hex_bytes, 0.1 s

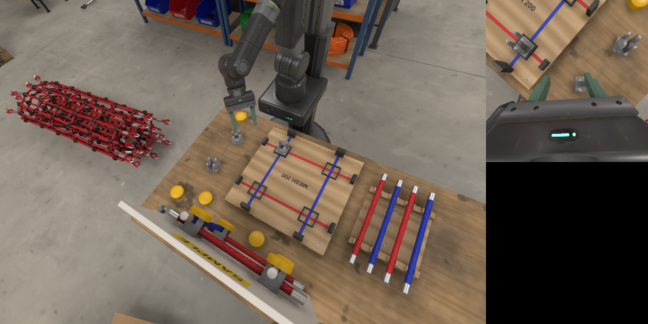R -79 714 594, 11 88 -46, -97 0 -24, 68. Base. Camera 817, -10 85 51, 99 12 0

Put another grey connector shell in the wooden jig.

7898878197ED80683A619800800800
